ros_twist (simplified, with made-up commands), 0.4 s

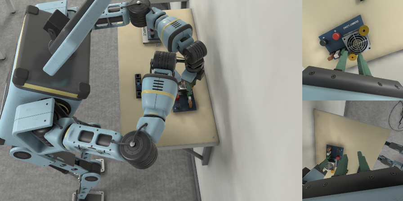R 467 -113 182, 1 0 -100, -89 -45 -1, 29. L 594 23 70, 0 0 -100, 60 80 0, 29. Base. Camera 386 -881 1272, 2 57 -82, 100 -8 -3

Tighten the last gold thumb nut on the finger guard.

right_twist: {linear: {x: 0.000, y: 0.000, z: 0.000}, angular: {x: 0.00, y: 0.00, z: 0.00}}
right_gripper: {position: 0.029}
left_twist: {linear: {x: 0.000, y: 0.000, z: 0.000}, angular: {x: 0.00, y: 0.00, z: 1.91}}
left_gripper: {position: 0.029}
cmd_vel: {linear: {x: 0.000, y: 0.000}, angular: {z: 0.000}}
